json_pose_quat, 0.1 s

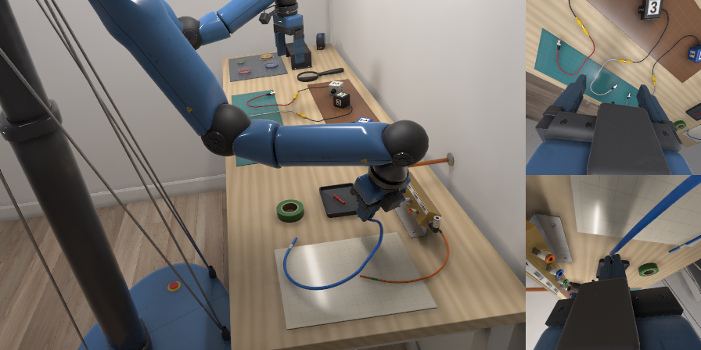R 412 -501 57, 2 42 -91, -100 3 -1, 4. L 628 103 197, 0 0 -100, 0 -100 0, 94. Base. Camera -64 -1044 623, 36 76 -54, 86 -49 -11
{"right": {"position": [0.412, -0.501, 0.057], "rotation": [0.157, -0.681, 0.699, 0.149], "gripper": 0.004}, "left": {"position": [0.628, 0.103, 0.197], "rotation": [0.000, -1.000, 0.000, 0.000], "gripper": 0.094}, "base": [0.000, 0.000, 0.000]}

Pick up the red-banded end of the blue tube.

{"right": {"position": [0.412, -0.507, 0.072], "rotation": [0.101, -0.715, 0.684, 0.101], "gripper": 0.000}}
